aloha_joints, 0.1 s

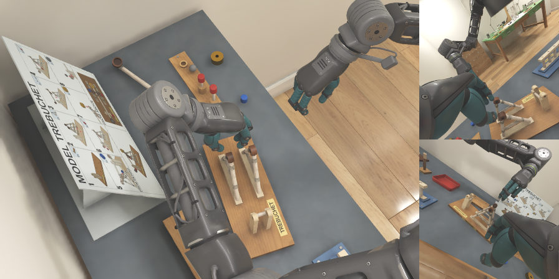R joints 46 9 -60 90 59 -71 -23, 452 128 163, 0 0 -100, 9 100 0, 34, tips 15 22 124, 24 71 125, 6 71 125, -10 40 66. L joints 25 53 -16 91 99 -101 -83, 452 347 204, -3 -9 -100, 22 97 -9, 24, tips 15 -27 124, 24 -67 125, 7 -67 126, -10 -40 66. Torso joints 472. Base. Camera 63 598 1108, 41 -22 -89, -53 -85 -4
[0.430, 0.922, -0.284, 1.585, 1.733, -1.758, -1.455, 0.25, 0.015, -0.027, 0.124, 0.024, -0.067, 0.125, 0.007, -0.067, 0.126, -0.010, -0.040, 0.066, 0.798, 0.161, -1.056, 1.574, 1.023, -1.232, -0.399, 0.35, 0.015, 0.022, 0.124, 0.024, 0.071, 0.125, 0.006, 0.071, 0.125, -0.010, 0.040, 0.066, 0.472, 0.000, 0.000, 0.000]

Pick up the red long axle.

[0.437, 0.919, -0.287, 1.579, 1.731, -1.761, -1.457, 0.25, 0.015, -0.027, 0.124, 0.024, -0.067, 0.125, 0.007, -0.066, 0.126, -0.010, -0.040, 0.066, 0.801, 0.159, -1.054, 1.569, 1.025, -1.232, -0.402, 0.35, 0.015, 0.022, 0.125, 0.024, 0.070, 0.125, 0.006, 0.071, 0.125, -0.010, 0.040, 0.066, 0.472, 0.023, 0.000, 0.030]
